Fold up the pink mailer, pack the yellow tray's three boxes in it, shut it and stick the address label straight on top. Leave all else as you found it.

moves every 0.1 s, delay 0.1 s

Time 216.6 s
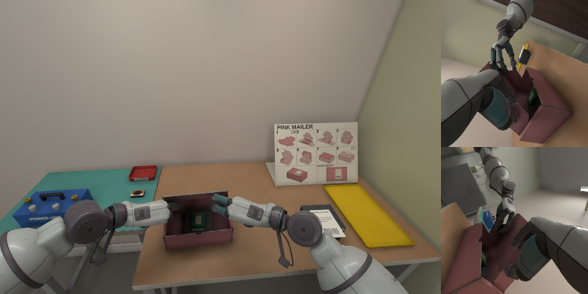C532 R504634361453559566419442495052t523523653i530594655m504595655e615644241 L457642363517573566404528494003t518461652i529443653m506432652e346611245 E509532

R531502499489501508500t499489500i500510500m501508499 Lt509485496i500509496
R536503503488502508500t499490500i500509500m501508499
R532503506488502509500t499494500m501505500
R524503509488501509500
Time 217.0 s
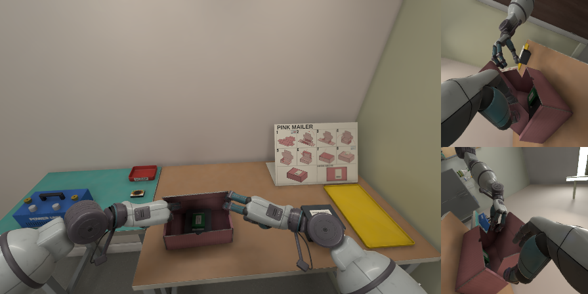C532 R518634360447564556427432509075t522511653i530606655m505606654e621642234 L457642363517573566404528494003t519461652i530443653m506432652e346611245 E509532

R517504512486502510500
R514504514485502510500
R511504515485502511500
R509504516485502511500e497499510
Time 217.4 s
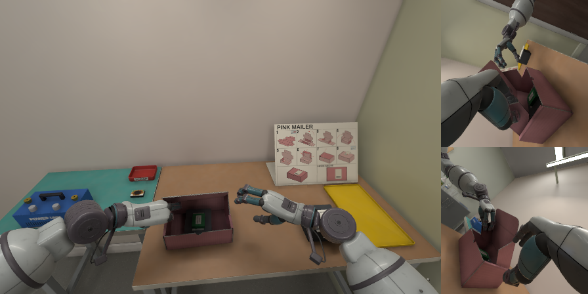C532 R525635364439565545437426523078t522509653i530607655m506607655e621642236 L457642363518573566404528495003t519461652i530442653m506432652e346611245 E509532

R506505516485502511500e497499511
R505504516486503511500
R502504515485503511500
R499503513485502511500
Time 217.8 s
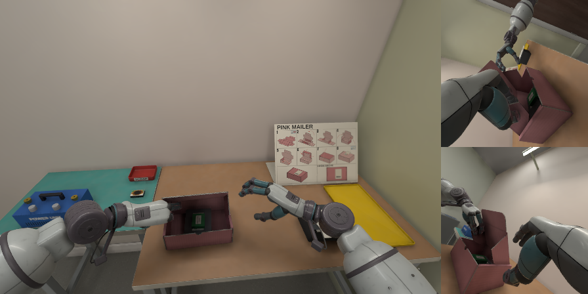C532 R527637370429563532451423542078t522509653i530607655m506607655e618642240 L457642363518573566404528494003t520461652i530442653m506432652e346611245 E509532

R494503511486502510500
R490502509485502510500 Lt508487497i499511495
R485501507485503511500
R481502505485503511500
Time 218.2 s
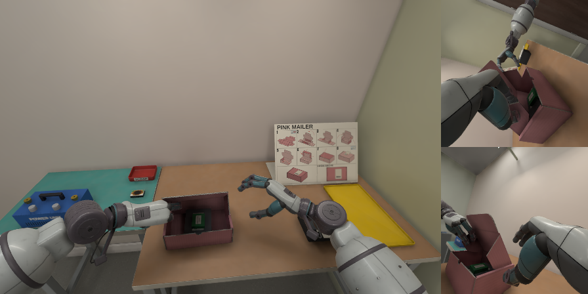C532 R524637375419555519467430563078t522509653i530607655m506607655e615642245 L457642363518573566404528494003t520461652i530443653m506432652e346611245 E509532

R479503503486502511500e494502505
R480502503488502510500
R478503502493502506500
R475504501
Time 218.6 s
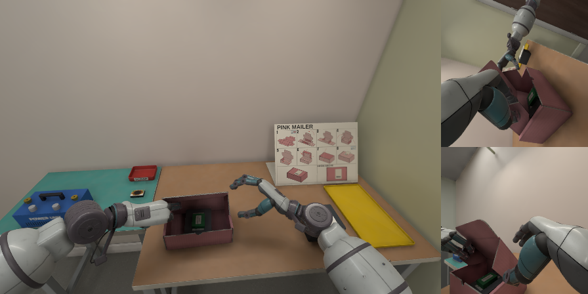C532 R515638376412546512478439576078t522509653i530607655m506607655e613643247 L457642363518573566404528495003t520461652i530443653m506432652e346611245 E509532

R475506501500500500500
R477507501
R485508501
R493508502
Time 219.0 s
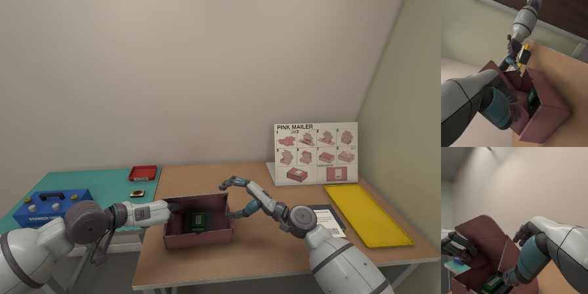C532 R504640376411545511479440577078t522509653i530607655m506607655e606646250 L457643363518573566404528495003t520461652i530443653m506432652e346611245 E509532

R498508502t499499500
R499506502
R500503502
hold
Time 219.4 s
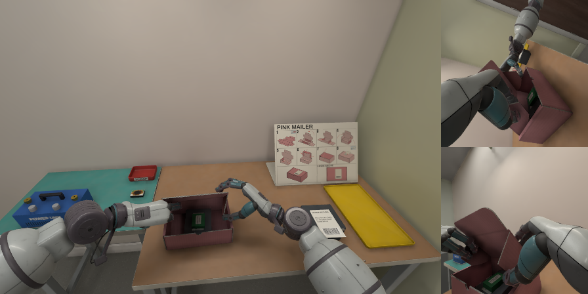C532 R503643377411545511479440577079t521508653i530607655m506607655e605647250 L457642363518573566404528495003t520461652i530443653m506432652e346611245 E509532

hold
Rt500501500
hold
Rt500502500
R499500500
Rt500502499
hold
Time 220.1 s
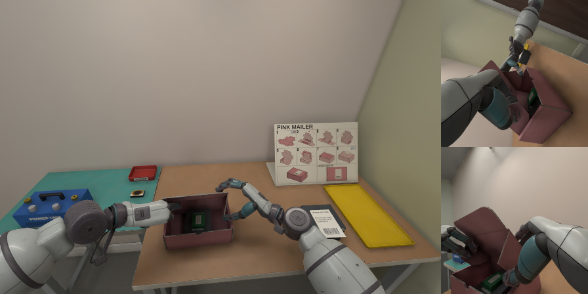C532 R503643377412545511479440577079t521508653i530607655m506607655e605647250 L457642363518573566404528495003t520461652i530443653m506432652e346611245 E509532

Rt500502500
hold
Rt500503500
R500501501t500503500
R500504501
R500507500 Lt509487497i499512495
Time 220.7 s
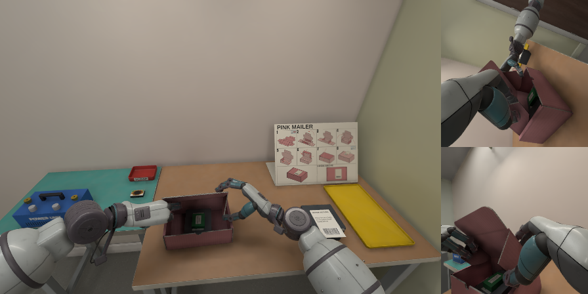C532 R503643377412545511479440577079t521508653i530607655m506607655e604647250 L457642363518573566404528495003t520461652i530443653m506432652e346611245 E509532

R500508500
R500506501t500501501
R500506501
R500507500
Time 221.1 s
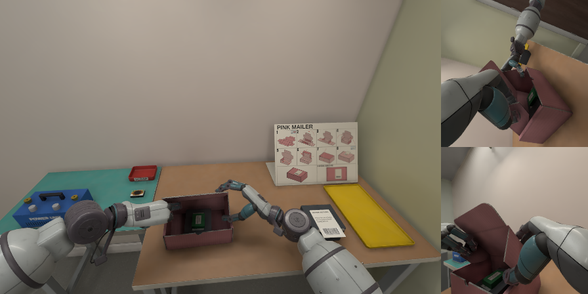C532 R503645377411545511479440577076t523511653i530607655m506607655e603648249 L457642363518573566404528495004t520461652i528443653m506432652e346611245 E509532

R499507500500500500500t496498500
Rt495496499
R499507500t494495499
Rt493493499
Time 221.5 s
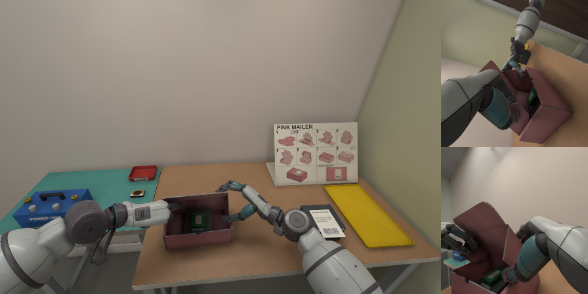C532 R503646377412546510479441578074t525514654i530607655m506607655e604647250 L457643363517573566404528495004t520461652i528443653m506432652e346612245 E509532

Rt492492499
Rt491490499
Rt490489499
Rt489489498
Rt489488498 L500501501500500500500
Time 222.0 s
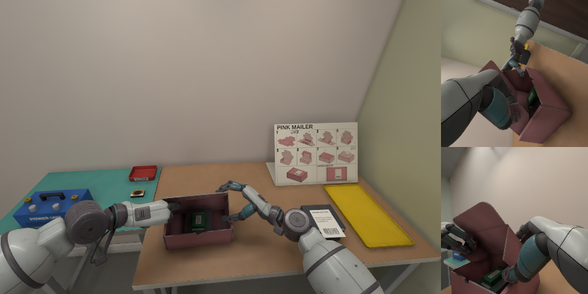C532 R503646377412546510479442578074t525513654i530607655m506607655e604647250 L457643363517573566404528495004t520461652i528443653m506432652e346612245 E509532

Rt488488498
Rt488487498
Rt488487497
Rt488486497 Lt505492498i501506497
Rt487485497 Lt501499500i500501500
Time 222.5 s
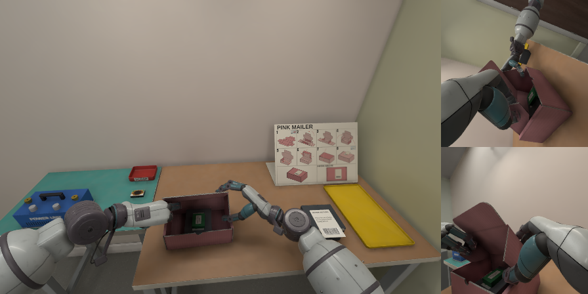C532 R503646377412546510479442578075t523512654i530607655m506607655e605647250 L457642363517573567404528494003t520461652i528443653m506432652e346612245 E509532

Lt500501500i499500500m500499500
Rt488484497 Li499500500
Rt488484496 Lt501501500i500499500m500498500
Rt487483496 Lt501501500m500498500
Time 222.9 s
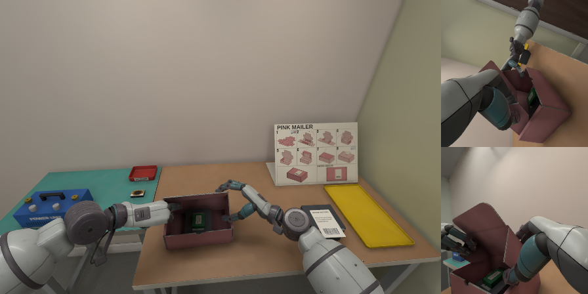C532 R503645377412546511479442579075t522512654i530607655m506607655e605647251 L457643363517573566404528494006t518463652i527442653m506431652e346612245 E509532

Lt502504500i499491502m500496500
Lt503507500i500483501m500491501
Rt488483496 Lt504510501i501473500m500488502
Rt490480496 Lt504513500i502476499m500487501
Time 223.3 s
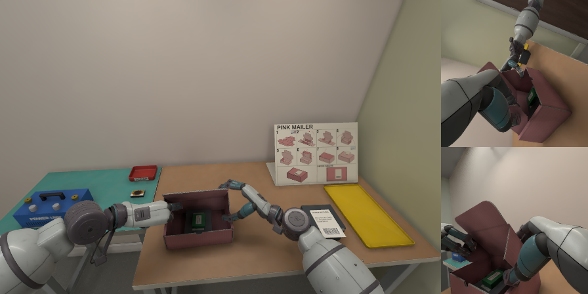C532 R503645377412546511479442579076t522511653i530607655m506607655e605647251 L457643363517573566404528495021t520470653i527433654m506424653e346612245 E509532

Rt497495500i500495500m500498500 Lt501511500i502480501m500487501
Rt499504500i500491500m500495499 Li501488501m500489500
Rt499510500i499488500m500494499 Lt499502500m500494500
Lt499499500
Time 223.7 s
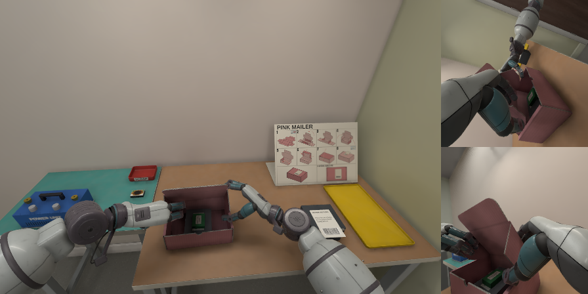C532 R503646377412546510479442579073t525513654i531607655m506606655e605647250 L457643363517573566404528495052t522481653i530410654m506409654e346612245 E509532

R499506501t497506499i499489499m500492499 Lt500498500
Rt497501499i499491499m500493500 Lt500497500
Rt497498499i499493499m500495500 L501499499t500497500
Rt496497500i499495500m500497500 L501495494499501500500
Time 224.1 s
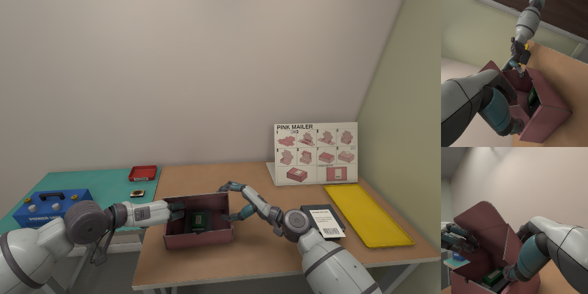C532 R503646377412546511479440578064t525518653i530602655m506602654e603648249 L457642363517573566404528495052t522480653i530407654m506407654e346612245 E509532

Rt496496500i500497500 L501489489
Rt496496500m500498500 L500483483
Rt496496500 L497481481500499500500
Rt496495500i499498500 L492484485499498499500
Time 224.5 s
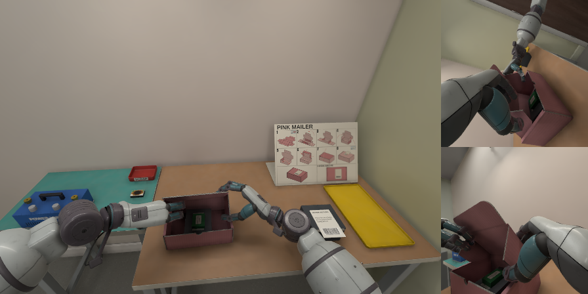C532 R503646377412545511479440578066t525516653i531602655m506602654e603648249 L457638358518573566404528495050t522478653i530407654m506407654e344608243 E509532

L485490489497496498500
L475494491496492498500e491488475
L468496492495490498500e493493469
Rt496495500 L468497494495490497500e497498470
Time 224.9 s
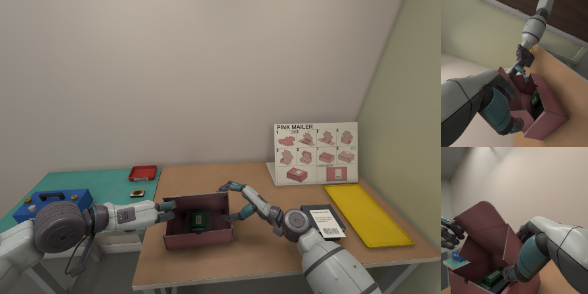C532 R503646377412545511479440578066t525516654i530602655m506602654e603648249 L450632352515575564405530487050t522478653i530407654m506407654e339601235 E509532

L474496499494489497500
L486492506493487496500
L495488511492484496500
L499482514492483496500
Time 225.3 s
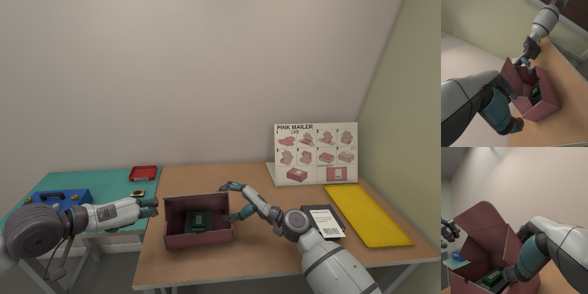C532 R503646377412545511479440578067t525515654i530602655m506602654e603648250 L439630351509580559411533469050t522478653i530407654m506407654e340604226 E509532

L500476515492484496500
L501473516492484495500
L502472517492484495500
L504473517492484496500
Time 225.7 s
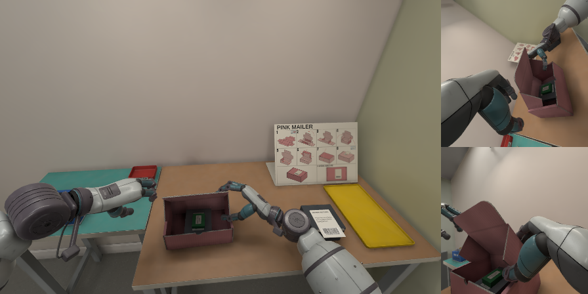C532 R503646377412545511479440578067t525515654i530602655m506602654e603648250 L438620357501587550424533444050t522478653i530407654m506407654e347615235 E509532

L505475516492484496500e516509544
L507480515492484495500
L509486513492484495500
L513492511492484496500
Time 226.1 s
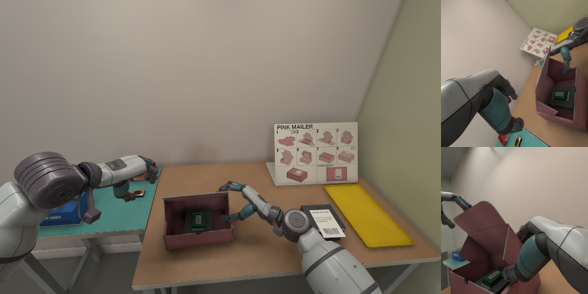C532 R503646377412545511479441578067t525515654i530602655m506602654e603648250 L440610363497592538442529424050t522478653i530407654m506407654e353619253 E509532

L518497510492484496500
L524499510492484496500
L530500511491484496500
L535500511491484496500
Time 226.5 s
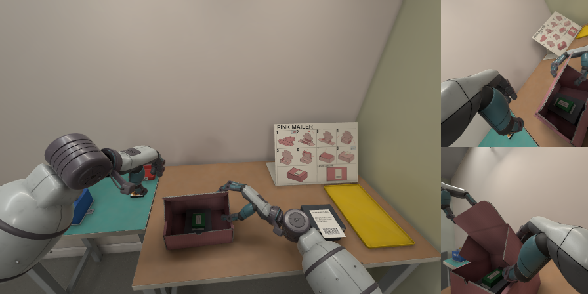C532 R503646377412546511479440578067t525515654i530602655m506602654e603648250 L448607366495597525465522409050t522478653i530407654m506407654e365624271 E509532

L536500510492484496500
L534499509492484496500
L533500507493486496500
L533503505495491498500
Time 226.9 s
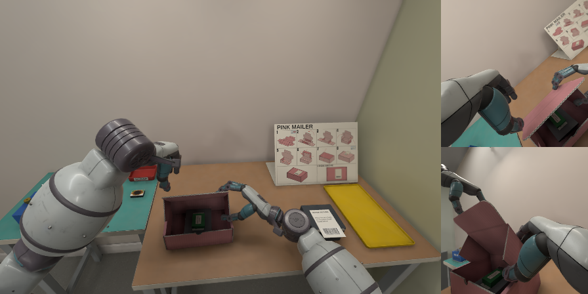C532 R503646377412545511479440578067t525515654i530602655m506602654e603648250 L462607370498599511490511401050t522478653i530407654m506407654e386628291 E509532

L533506502497495499500
L532507499498496499500
L526507498499497499500
L514505500
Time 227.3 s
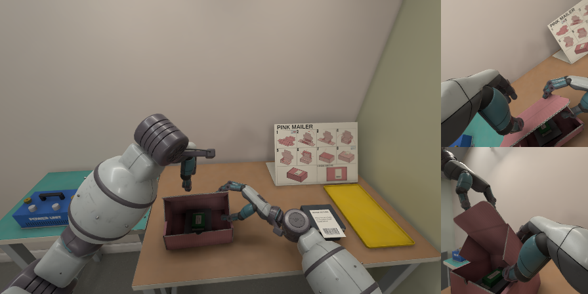C532 R503646377412545511479440578067t525515654i530602655m506602654e603648250 L477609370500600505502505400050t522478653i530407654m506407654e401630299 E509532

hold
hold
hold
hold
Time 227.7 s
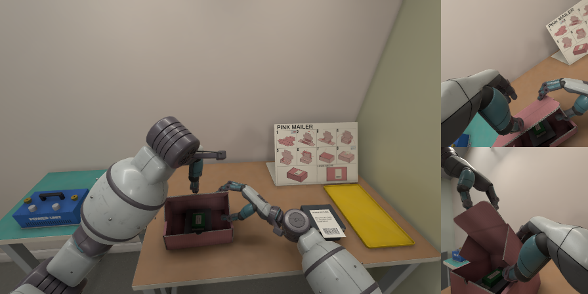C532 R503646377412546511479440578067t525515654i530602655m506602654e603648250 L480610370500600505503505400050t522478653i530407654m506407654e404631300 E509532

L501504495
L503508489
L503510488500499500500
L503510489502499500500
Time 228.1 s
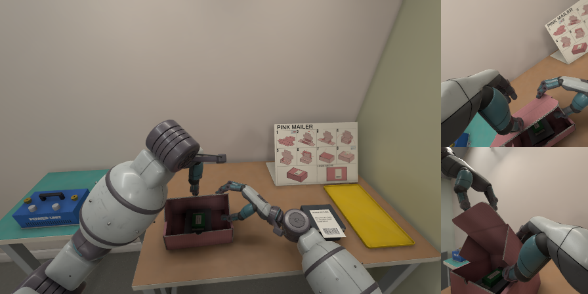C532 R503646377412545511479441578067t525515654i530602655m506602654e603648249 L481612368500600505503505400049t521476653i530407654m506407654e404633299 E509532

L502511489505499500500t501503501
L502512488507499500500
L501513490509498500500t502506501
L501514492511498501500
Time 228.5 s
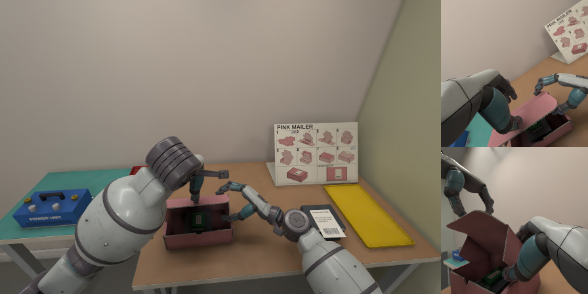C532 R503646377412546511479441578066t525515654i530602655m506602654e603648250 L481616363500599512504512401045t520472652i530407654m506407654e401636293 E509532

L501516494511498501500t502509501
L501517495511498501500t502509502
L500516498509499501500t502509502
L500516500507499500500t501508501
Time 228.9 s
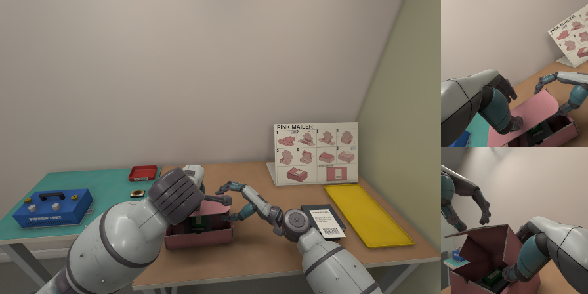C532 R503646377412546511479441578066t525515654i530602655m506602654e603648250 L482622361498596529507530405049t522477653i530407654m506407654e395640282 E509532

L500517503506498500500
L499517506504498501500t500504500e493502489
L499515509499499500500t500502500e497500496
L498514511495499499500t499500500e502500502
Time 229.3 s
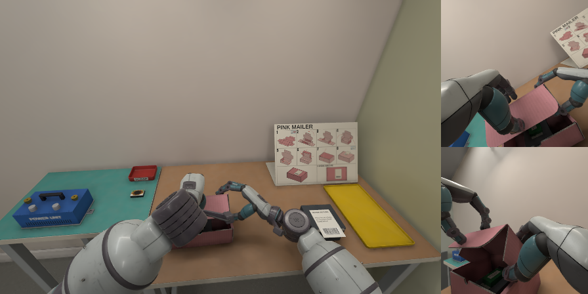C532 R503646377412546511479441578066t525515654i530602655m506602654e603648250 L481627362497593536509536407054t523482654i530407654m506407654e393641278 E509532

L498514512492498499500t499499500e506500506
L498512513491499499500t499498499
L498511513489499499500t499492499i500503500m500501500
L498511513487499499500
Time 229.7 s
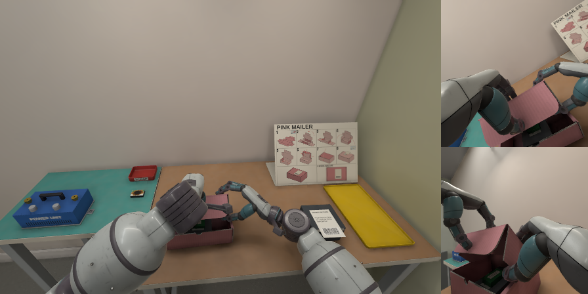C532 R503646377412546511479441578067t525515654i530602655m506602654e603648250 L480632366498597523511524403055t522482653i530407654m506407654e396641282 E509532

L498510514486499499500
L498512513487499499500t500491499
L499510509491500499500i500499501
L499509505i500497501
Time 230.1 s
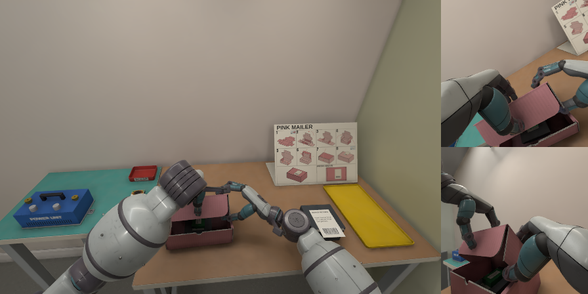C532 R503646378412546511479441578067t525515654i530602655m506602655e603648250 L480634370500600507513507401052t521483654i529414653m506408654e401640287 E509532

hold
hold
hold
hold
